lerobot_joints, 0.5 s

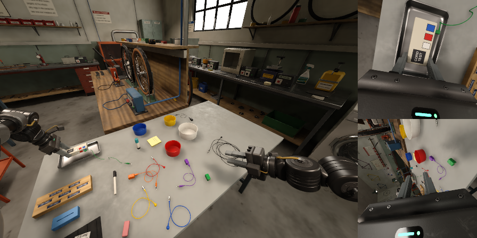R joints 99 57 -119 132 -4 -15 -5, 491 -129 193, 46 78 -42, -21 -37 -91, 30. L joints 94 67 -120 37 -65 41 -155, 469 730 57, 26 -24 -94, -67 -74 0, 49. Torso joints 738. Base. Camera 137 17 602, 81 16 -56, 19 -98 0
{"right_j1.pos": 98.8, "right_j2.pos": 57.5, "right_j3.pos": -118.8, "right_j4.pos": 132.3, "right_j5.pos": -4.0, "right_j6.pos": -15.3, "right_j7.pos": -4.8, "right_grip.pos": 27, "left_j1.pos": 93.9, "left_j2.pos": 67.0, "left_j3.pos": -120.5, "left_j4.pos": 36.9, "left_j5.pos": -65.1, "left_j6.pos": 41.2, "left_j7.pos": -154.9, "left_grip.pos": 45, "t1.pos": 737.6, "forward.pos": 0.0, "left.pos": 0.0, "turn_left.pos": 0.0}

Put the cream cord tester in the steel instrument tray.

{"right_j1.pos": 98.7, "right_j2.pos": 57.5, "right_j3.pos": -118.8, "right_j4.pos": 132.3, "right_j5.pos": -4.0, "right_j6.pos": -15.2, "right_j7.pos": -4.8, "right_grip.pos": 27, "left_j1.pos": 87.4, "left_j2.pos": 66.3, "left_j3.pos": -118.0, "left_j4.pos": 36.3, "left_j5.pos": -59.3, "left_j6.pos": 42.2, "left_j7.pos": -152.0, "left_grip.pos": 36, "t1.pos": 737.7, "forward.pos": 0.0, "left.pos": 0.0, "turn_left.pos": 0.0}
